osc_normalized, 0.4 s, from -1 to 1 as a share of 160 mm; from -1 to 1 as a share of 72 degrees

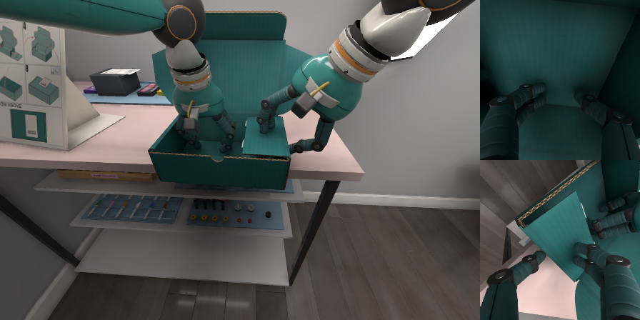R 488 -75 875, 38 35 -86, 49 71 50, 42, tips 0 -31 145, 12 29 147, -12 27 147. L 543 67 821, 25 -5 -97, 7 100 -4, 42, tips 0 30 145, 12 -29 146, -12 -29 147. Base. Head 0 38. Camera 192 0 1048, 79 0 -61, 0 -100 0

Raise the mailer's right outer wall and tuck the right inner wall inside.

[0.022, 0.007, -0.056, -0.150, -0.074, 0.217, 0.52, 0.000, 0.066, -0.006, 0.000, 0.000, 0.000, 0.000, -0.025, -0.006, 0.000, 0.000, 0.000, 0.000, 0.000, 0.000, 0.10, 0.000, 0.000, 0.000, 0.000, 0.000, 0.000, 0.000, 0.000, 0.000, 0.000, 0.000, 0.000, 0.000, 0.000]
